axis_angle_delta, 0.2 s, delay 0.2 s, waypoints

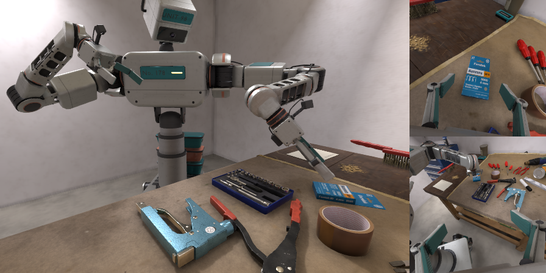R 397 -36 317, 12 79 -60, 99 -15 1, 144. L 507 581 80, 15 69 -71, 98 -21 0, 109. Camera 1098 307 306, -96 -11 -24, -12 99 0

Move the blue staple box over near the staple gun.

right position: 0.0 0.0 0.0; gripper: 14.4
left position: 0.8 2.1 -3.5; rotation: -0.98 0.04 -0.17 1.1; gripper: 9.5
